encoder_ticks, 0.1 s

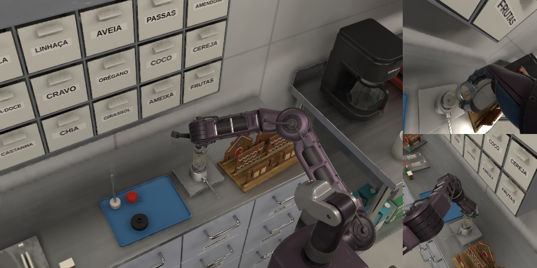R joints 118 8 -129 78 91 -77 113, 596 -68 161, 0 1 -100, 65 -76 0, 36, tips 12 14 104, 20 63 105, 5 62 105, -8 36 47, -19 35 43. Torso joints 705. Base. Camera -207 556 1322, 54 -42 -73, -56 -83 6
3394,2139,577,2931,3082,1168,3331,36,12,14,104,20,63,105,5,62,105,-8,36,47,-19,35,43,705,0,0,2048

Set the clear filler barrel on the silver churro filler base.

3395,2075,528,2845,3178,1122,3390,21,16,44,96,18,48,102,5,49,101,-8,36,47,-18,35,43,704,0,0,2048
